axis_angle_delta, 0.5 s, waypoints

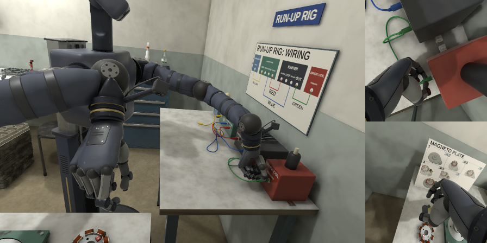R 399 -430 219, 25 5 -97, 18 -98 0, 11, tips 17 28 106, 17 66 107, 6 43 74, -10 40 66, -21 39 59. L 701 -9 44, 56 -48 -67, 29 -65 71, 0, tips 16 -37 106, 18 -56 109, 7 -45 63, -10 -43 56, -22 -42 51. Base. Camera 561 -678 494, -24 89 -38, 95 30 11

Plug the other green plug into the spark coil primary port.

right position: 0.2 0.0 -0.1; rotation: -0.17 0.99 0.04 0.1; gripper: 1.1; thumb: 0.0 0.0 0.0; index: 0.0 0.0 0.0; middle: 0.0 0.0 0.0; ring: 0.0 0.0 0.0; little: 0.0 0.0 0.0
left position: 1.2 0.6 0.2; rotation: 0.15 -0.94 0.29 0.4; thumb: 0.4 -2.0 -1.3; index: 0.5 2.1 -1.5; middle: 0.0 0.0 0.0; ring: 0.0 0.0 0.0; little: 0.0 0.0 0.0
